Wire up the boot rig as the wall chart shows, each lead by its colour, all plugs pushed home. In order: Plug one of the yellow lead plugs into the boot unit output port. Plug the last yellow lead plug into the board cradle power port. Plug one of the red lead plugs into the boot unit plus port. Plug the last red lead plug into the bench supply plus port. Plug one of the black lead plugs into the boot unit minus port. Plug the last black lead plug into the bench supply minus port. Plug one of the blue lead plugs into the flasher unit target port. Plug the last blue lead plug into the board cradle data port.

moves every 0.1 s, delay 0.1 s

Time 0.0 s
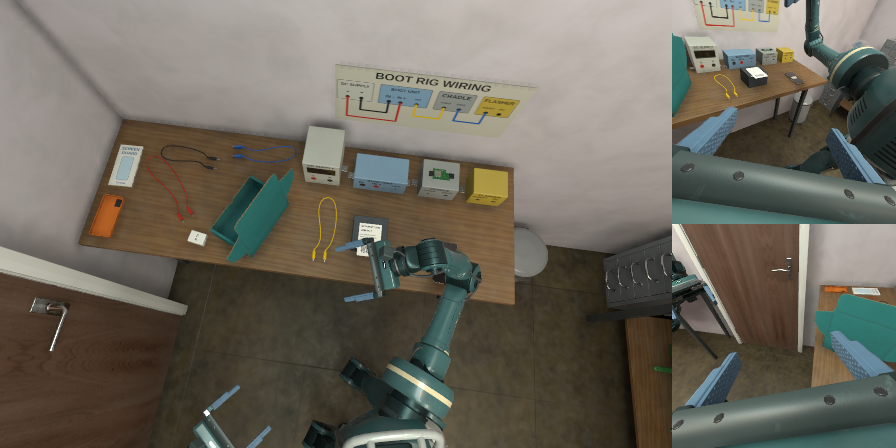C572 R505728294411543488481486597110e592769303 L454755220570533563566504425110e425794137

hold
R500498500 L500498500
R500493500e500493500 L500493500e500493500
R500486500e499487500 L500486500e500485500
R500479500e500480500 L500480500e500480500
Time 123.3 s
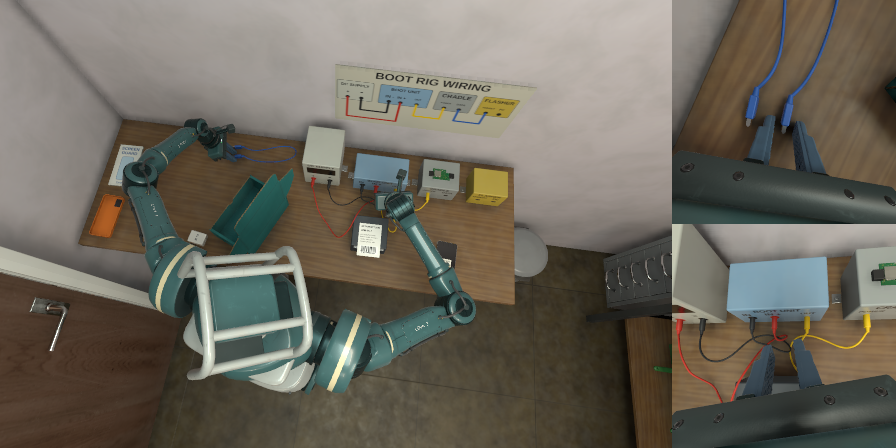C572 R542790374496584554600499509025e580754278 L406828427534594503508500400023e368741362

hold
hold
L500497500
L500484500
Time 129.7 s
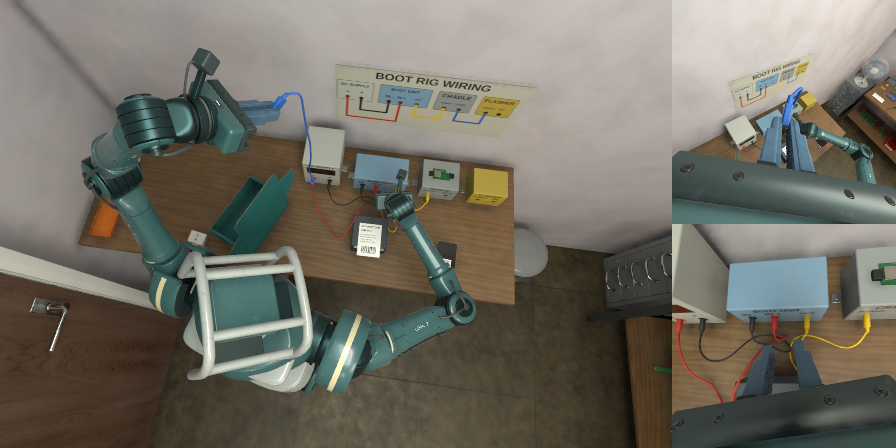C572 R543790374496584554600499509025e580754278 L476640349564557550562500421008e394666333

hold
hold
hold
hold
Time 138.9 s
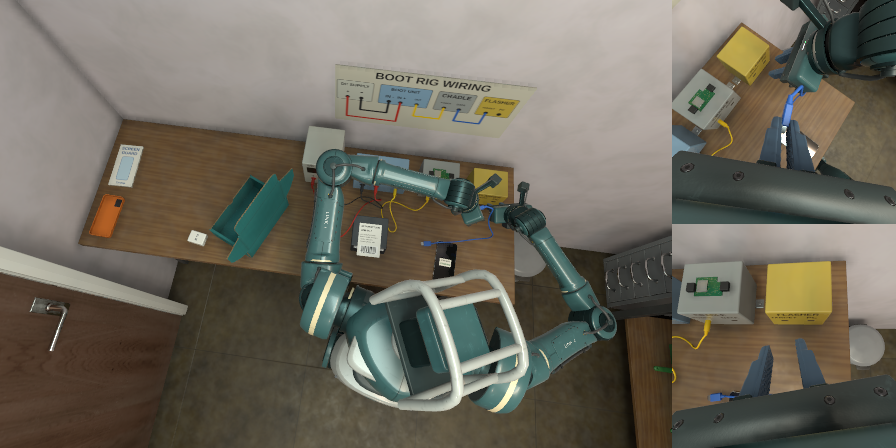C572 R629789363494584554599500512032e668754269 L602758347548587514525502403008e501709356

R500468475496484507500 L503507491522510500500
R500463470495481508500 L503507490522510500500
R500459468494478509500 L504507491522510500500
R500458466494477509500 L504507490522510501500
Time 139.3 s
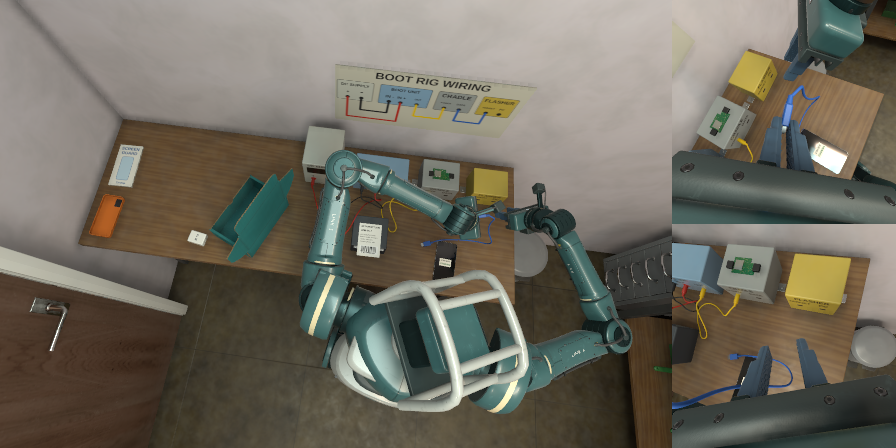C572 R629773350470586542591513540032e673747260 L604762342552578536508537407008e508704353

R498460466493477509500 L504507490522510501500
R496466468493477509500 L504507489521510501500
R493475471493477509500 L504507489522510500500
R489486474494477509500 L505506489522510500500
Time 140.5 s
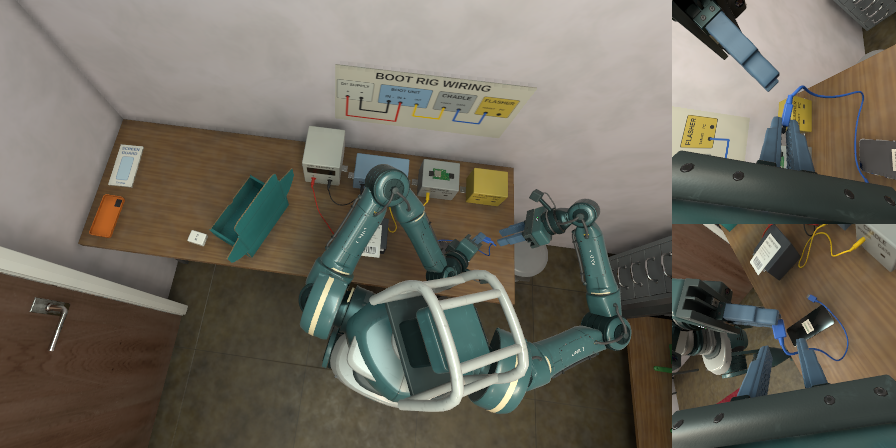C572 R618763328436577492541542581032e671747264 L608769331569540560481591463008e531700341

hold
R493503500500499500500
R486507499
R485510499500499499500
R489511499
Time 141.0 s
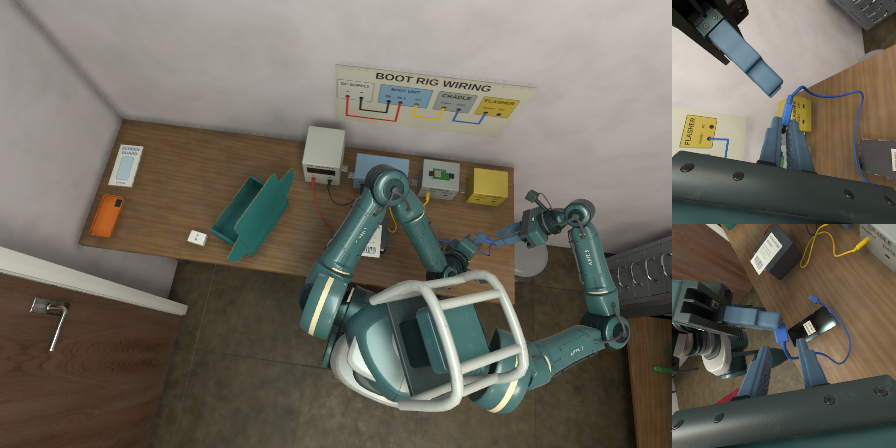C572 R615765328436577491540542581032e671748265 L608769331569540560481591462008e531700341

R492510499
R494508499
hold
R499501500
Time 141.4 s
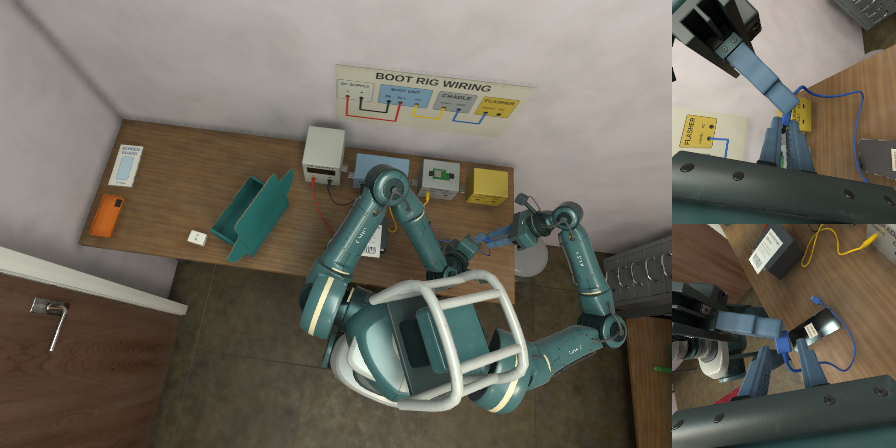C572 R611769328437577491540542581032e670750265 L608769331569540560481591462008e531700341

hold
R500500500500500500468
hold
hold
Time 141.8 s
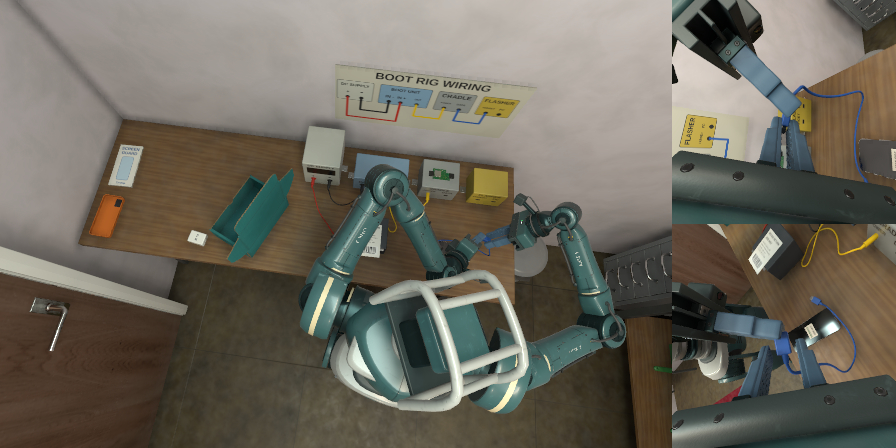C572 R611769328437577491540542581025e670750265 L608769331569540560481591462008e531700341

hold
hold
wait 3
L500500500500500500516
hold
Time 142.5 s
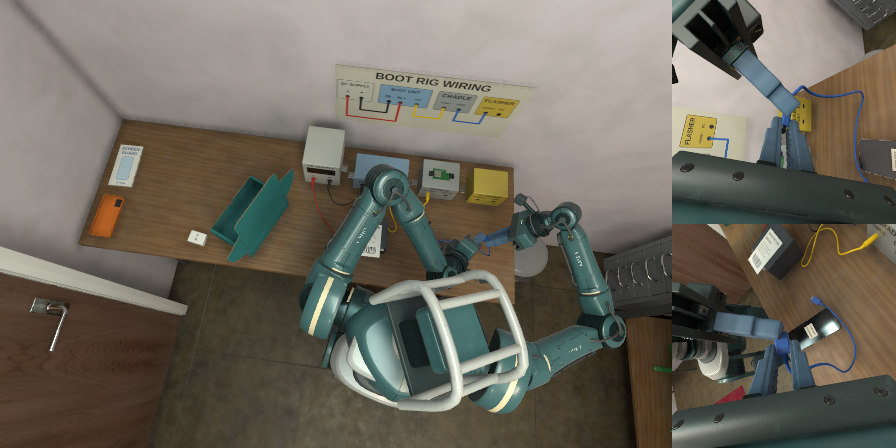C572 R611769328437577491540542581016e670750265 L608769331569540560481591462008e531700341

hold
hold
L492498500496500500500
L478495499489498501500
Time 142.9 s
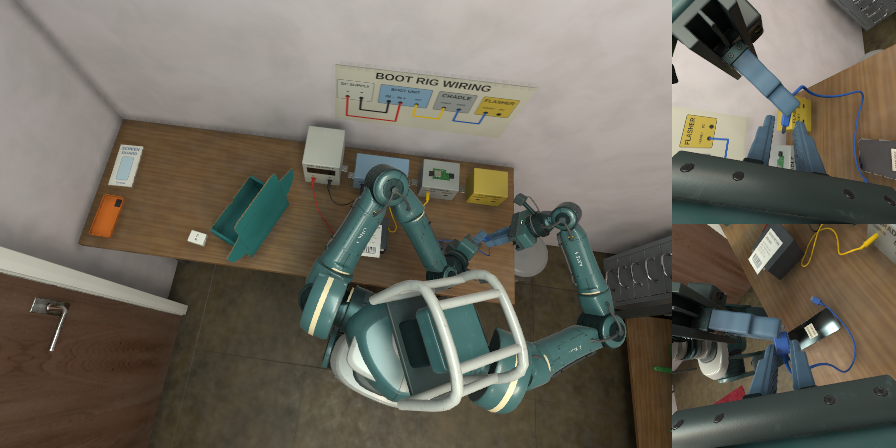C572 R611769328437577491540542581016e670750265 L608769331569540560481591462024e531700341

R506504501501504499500 L467490503483497502500
R517511502502512496500 L462486511479496503500e438486517
R522519506503519494500 L464484519476496503500e426487514
R518524513504522492500 L469483526474495503500
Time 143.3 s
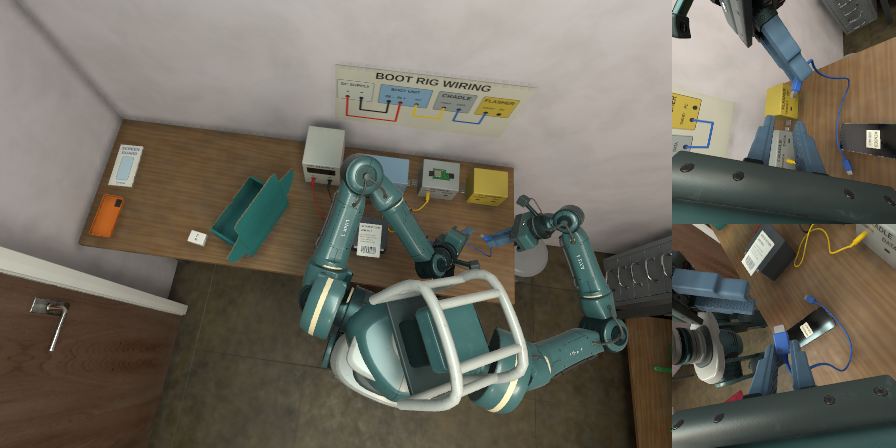C572 R614771328438579497547540579016e672750261 L596765333565555552481579442024e513696348

R510529520504524491500 L472481532474495503500
R507534526504525491500 L474479538474496503500
R507537530505525491500 L476478539474496503500
R506540532505524491500 L477478538475495503500
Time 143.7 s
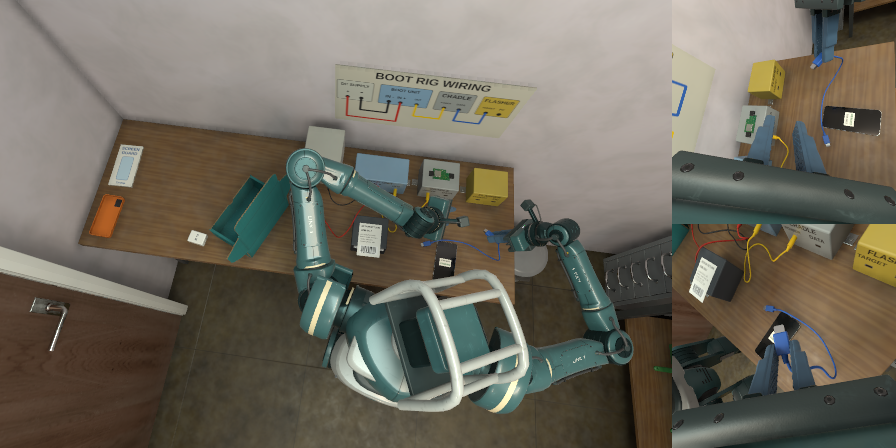C572 R620784336452585522576528558016e673751255 L583757346560574532483550415024e481695349

R505541533505525491500 L478479535476496503500
R505540532505525491500 L479482531478497502500
R506537531505525491500 L482484527481498502500
R506533529505525491500 L485486522484498502500
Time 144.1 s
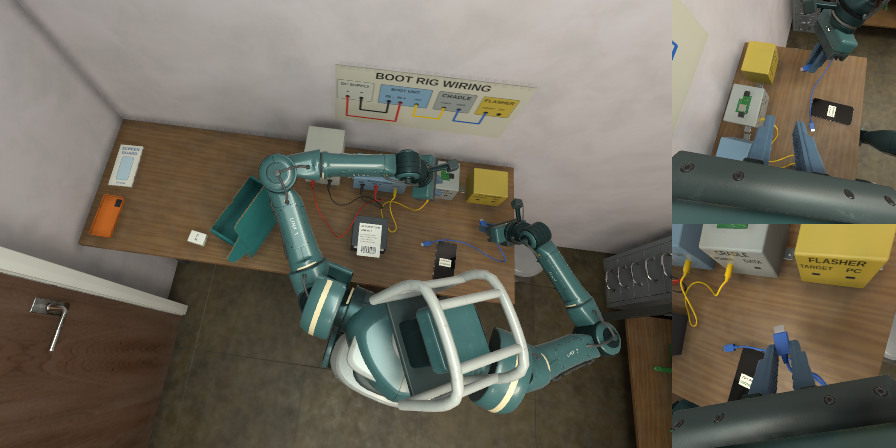C572 R622801350474587542595514528016e670758260 L574747362556583508489516402024e468702349

R506529526504522492500 L490490515489498501500
R505525524503517494500 L496495507
R505521522502513495500
R505517520502511496500
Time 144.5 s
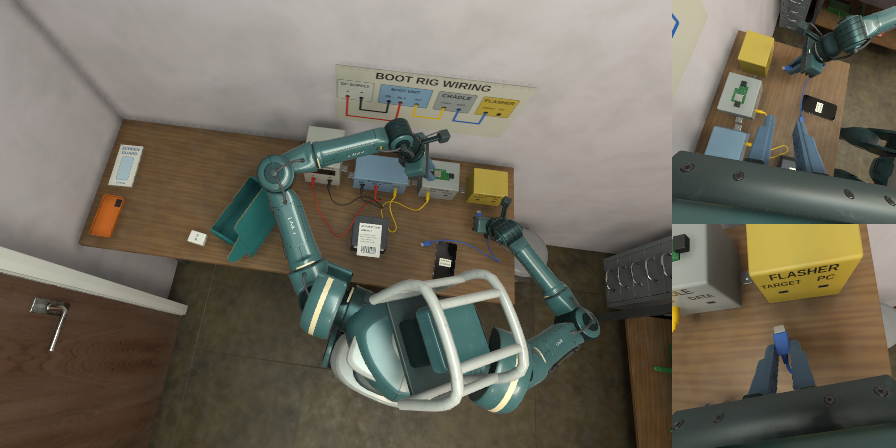C572 R624813362498586551600504498016e663766269 L569743369555584495491500400024e467705350

R503511514502507497500
R501505506
R500501501500501500500 L500500500
hold
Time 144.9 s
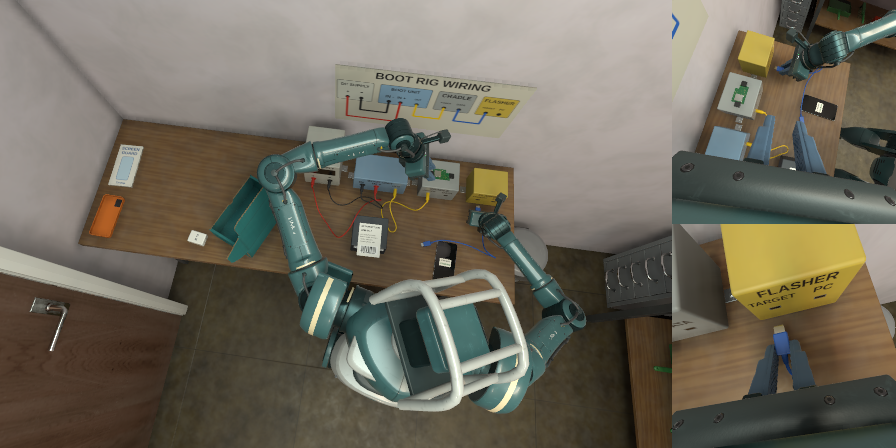C572 R625819368507585553599500487016e659769274 L570743369555584495491500400024e468705350

R500500500500500500500
hold
R501500504
R501502510
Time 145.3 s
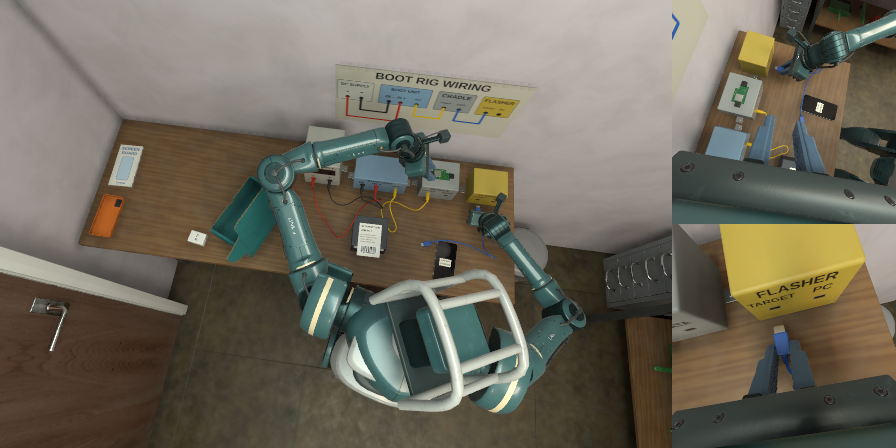C572 R625819368507585552599500486016e659769274 L570743369555584495491500400024e468705350

R501502513
R501501512
R501500509
R501500506
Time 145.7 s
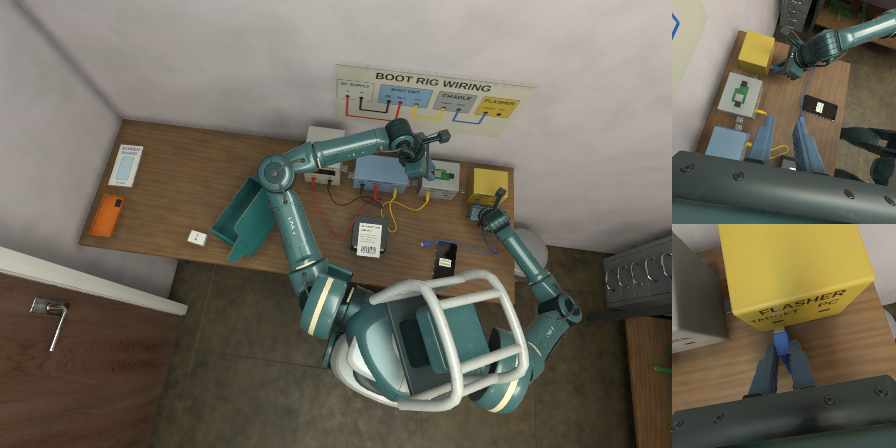C572 R626819373507585552599500486016e657769277 L570743369555584495491500400024e468705350

R501500505
R501500506
R501500506
hold
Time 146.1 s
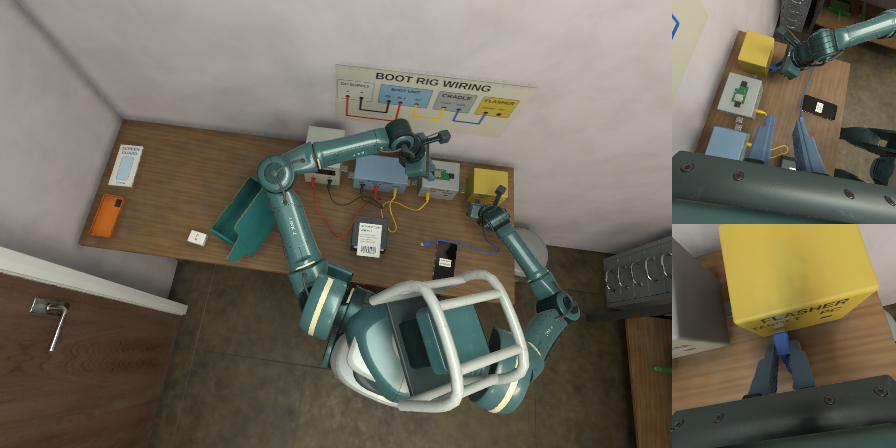C572 R626819375507585552599500486016e656769279 L570743369555584496491500400024e468705350

hold
R501500506
R502499509500500500500
R502499511
